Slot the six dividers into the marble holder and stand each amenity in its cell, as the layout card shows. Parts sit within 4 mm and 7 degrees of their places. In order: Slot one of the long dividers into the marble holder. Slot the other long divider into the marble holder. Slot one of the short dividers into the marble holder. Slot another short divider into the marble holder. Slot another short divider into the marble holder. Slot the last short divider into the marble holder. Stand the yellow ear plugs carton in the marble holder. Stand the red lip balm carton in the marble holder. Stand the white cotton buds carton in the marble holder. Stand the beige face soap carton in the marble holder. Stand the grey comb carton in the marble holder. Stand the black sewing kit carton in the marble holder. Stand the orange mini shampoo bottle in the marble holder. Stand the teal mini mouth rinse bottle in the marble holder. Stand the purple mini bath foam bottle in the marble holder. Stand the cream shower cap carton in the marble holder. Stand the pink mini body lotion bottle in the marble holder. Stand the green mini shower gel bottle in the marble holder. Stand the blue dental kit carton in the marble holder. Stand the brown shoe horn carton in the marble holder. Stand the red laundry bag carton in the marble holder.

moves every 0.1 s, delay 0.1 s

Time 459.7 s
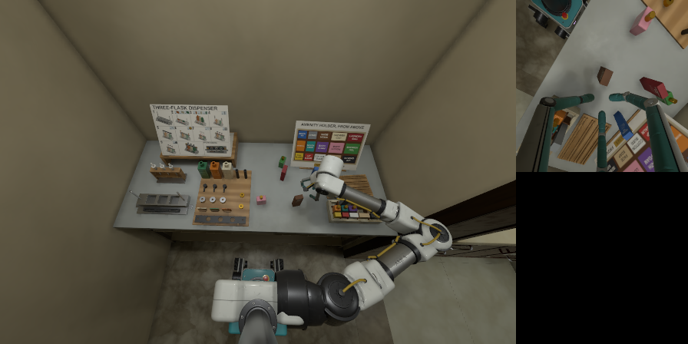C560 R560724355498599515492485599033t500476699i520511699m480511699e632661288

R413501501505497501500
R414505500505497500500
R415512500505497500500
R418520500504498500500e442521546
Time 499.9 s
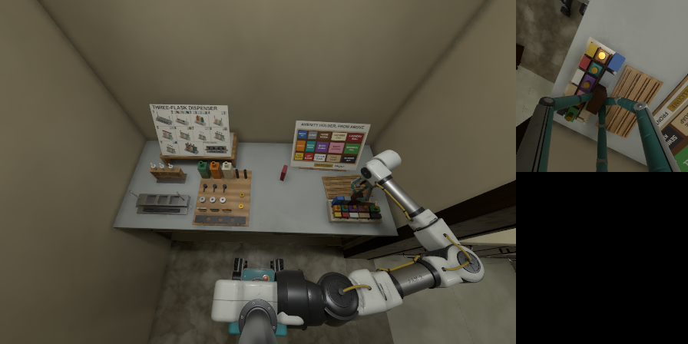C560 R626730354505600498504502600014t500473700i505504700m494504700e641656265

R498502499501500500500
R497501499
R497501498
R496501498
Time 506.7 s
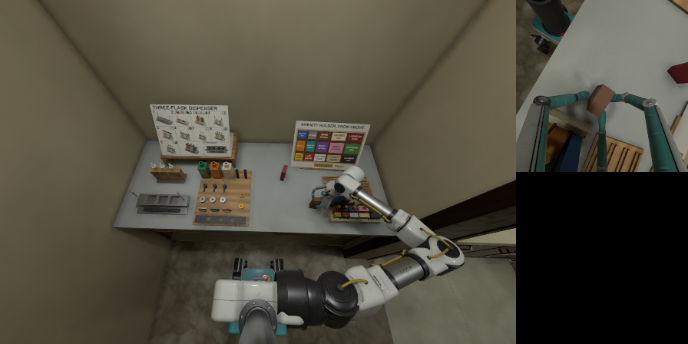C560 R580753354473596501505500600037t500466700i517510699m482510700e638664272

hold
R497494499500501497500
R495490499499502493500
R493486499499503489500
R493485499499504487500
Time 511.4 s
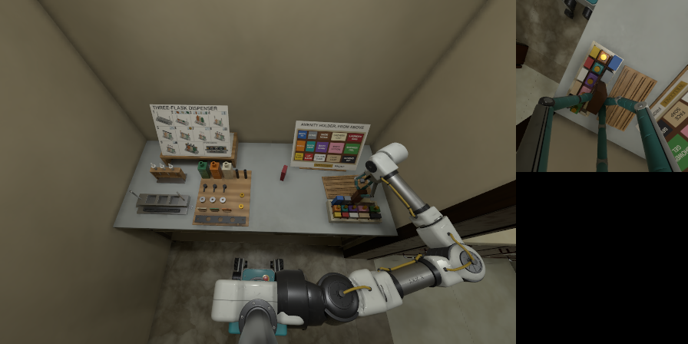C560 R626722354506600497502503600014t500473700i505504700m494504700e641655266

hold
R498506499
hold
hold
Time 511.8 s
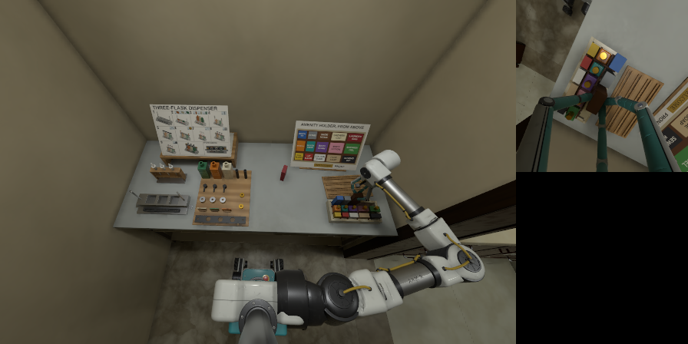C560 R626730354506600497502503600014t500473700i505504700m494504700e641656265

hold
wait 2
R498499499501501500500
R497499499
R497500499501502499500
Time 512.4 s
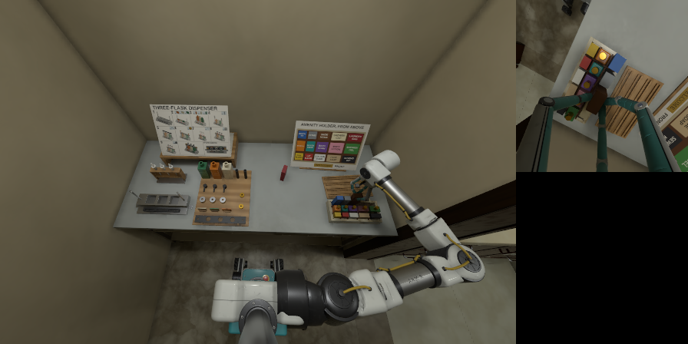C560 R626730354506600498502502600014t500473700i505504700m494504700e641656265

R498500499
R498501499
hold
R497500499
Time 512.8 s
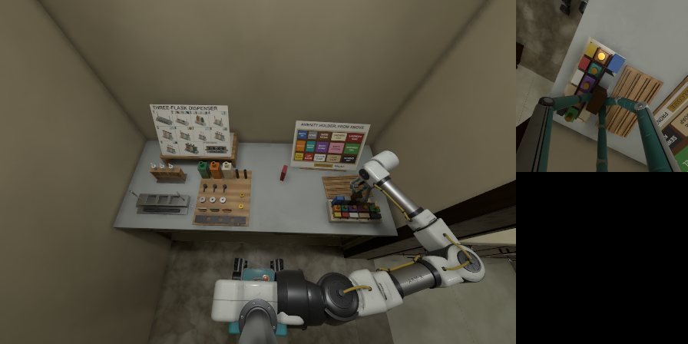C560 R625731354507600498504501600014t500473700i505504700m494504700e641656265

R496500499
hold
R498500499
R499501498500500501500
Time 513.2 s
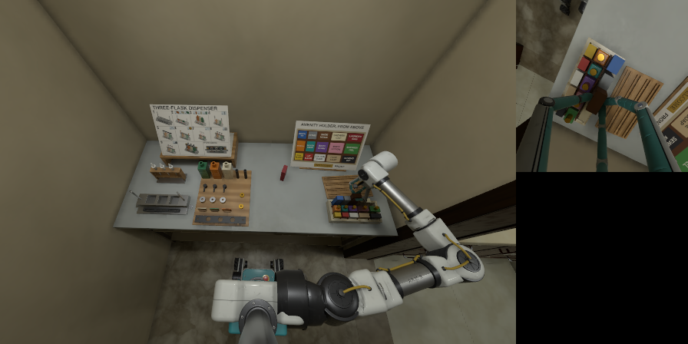C560 R625732354507600498504501600014t500473700i505504700m494504700e641656265

R501502497500500502500
R503503496500500503500
R504504496501500504500
R504506497501500504500
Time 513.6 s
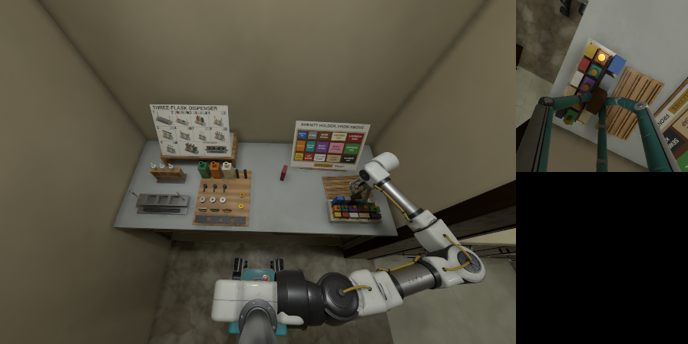C560 R625733353504600498504502600014t500473700i505504700m494504700e641656264

R504508498500500504500
R503512499
R501515500500500502500
R500517500
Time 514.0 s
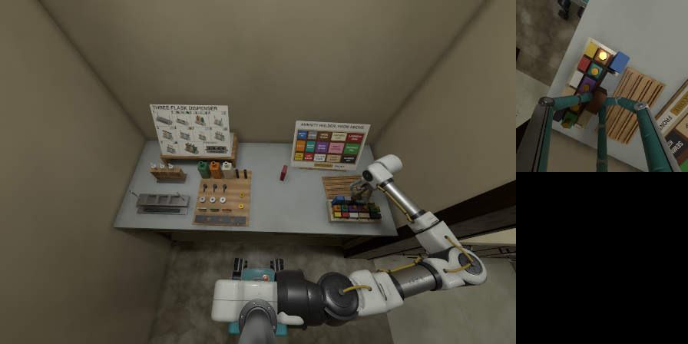C560 R627736353500600498504502600014t500473700i505504700m495504700e641656263

R499515500
R499510499
hold
hold
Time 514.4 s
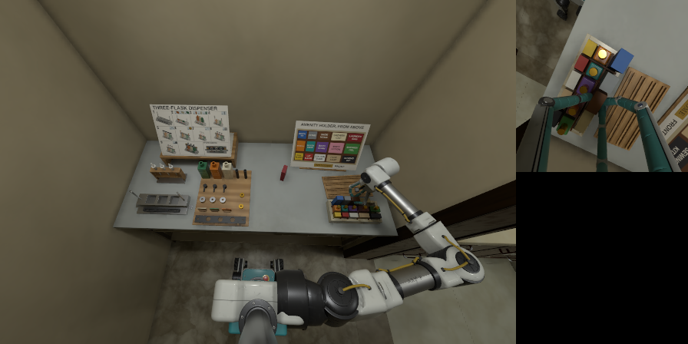C560 R627741353499600499504501600014t500473700i505503700m495504700e641657263

hold
Rt500491500i505503499m495503499
Rt500492500
Rt500492500i505503499m495503499
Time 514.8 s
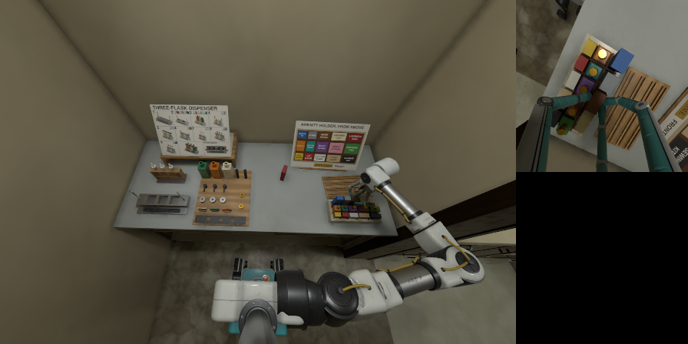C560 R627741353499600499504501600019t500468700i507504698m493504699e641657264

Ri507504501m493504501
Rt500501500i508504501m493504501
Rt500503500i506503501
hold
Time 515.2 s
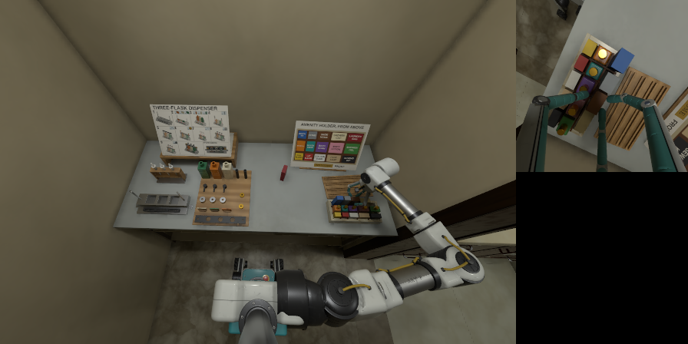C560 R627742353499600499504501600035t500465700i516509699m484509699e641657263

hold
hold
R497486500
R493472502500499500500
R480457510500497500500
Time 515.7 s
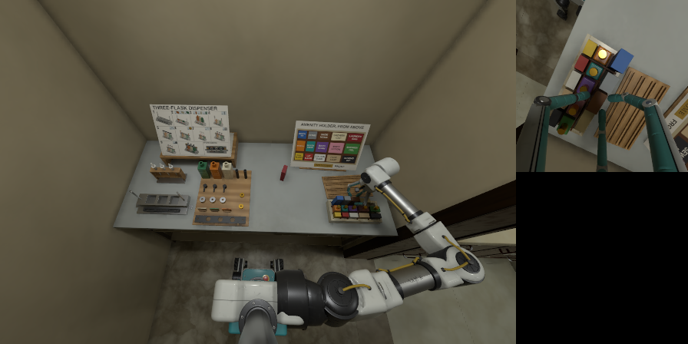C560 R626740353499600499504501600036t500466700i517510699m483510699e641657263

R464450517500494500500
R446455526500487500500
R435464533500480500500e485499548
R428477536500473500500e480499555
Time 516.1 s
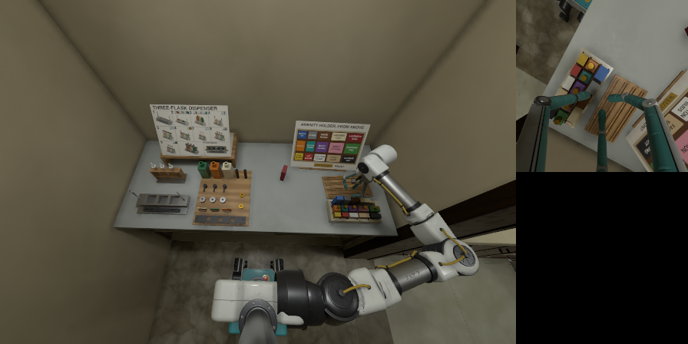C560 R614725360499600499495501600036t500466700i517510699m483510699e639656270

R425485537500469500500e476503556
R423492538501467500500e471505558
R423495538501466500500e466505559
R423498538501464500500e462504558
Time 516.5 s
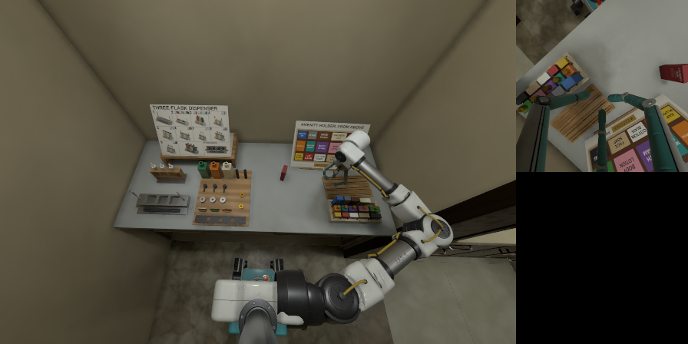C560 R590721372500600499460501592036t500466700i517510699m483510699e632657289

R423499538501464500500e458504556
R423501538501465500500e454504554
R423504538501466500500e450505551
R424510537501468500500e446507548
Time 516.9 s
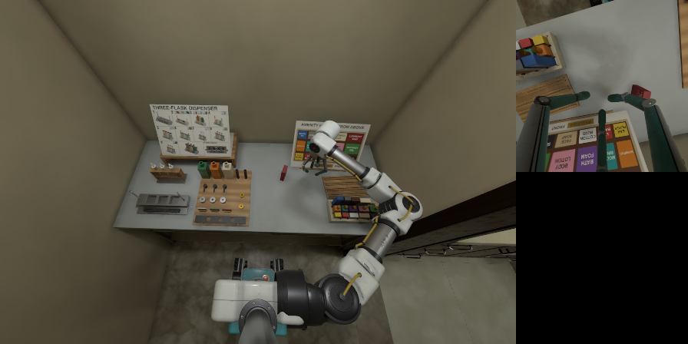C560 R565721385500600499427501568036t500466700i517510699m483510699e618658308

R426517536501471500500e444510543
R435531531501477500500e448514535
R446542526501484500500
R464543516501491500500
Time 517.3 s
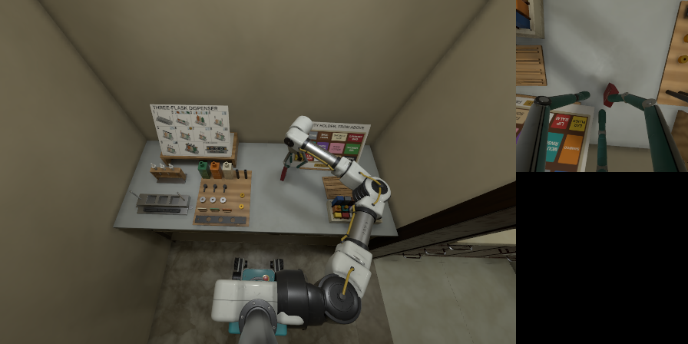C560 R543728397500600499409501542036t500466700i517510699m483510699e600661323

R481537508
R493522502
R498511499
hold
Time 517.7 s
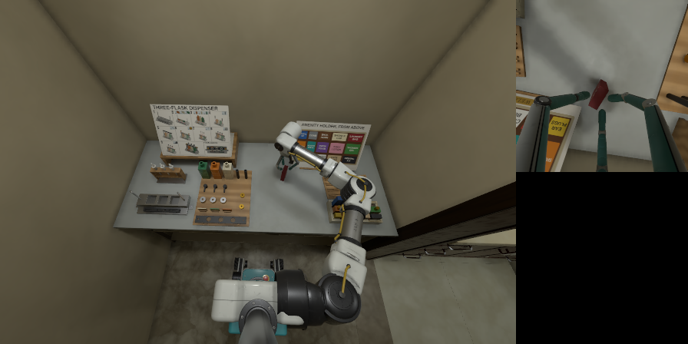C560 R536740400500600499407501537036t500466700i517510699m483510699e592667327

R499500499
hold
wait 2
R498506500
R498513501
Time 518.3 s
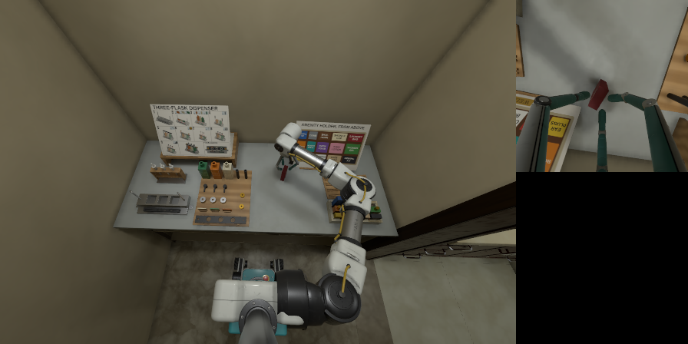C560 R536741400500600500407500537036t500466700i517510699m483510699e592667327

R498516500500501500500
R499514500
R499508499
hold
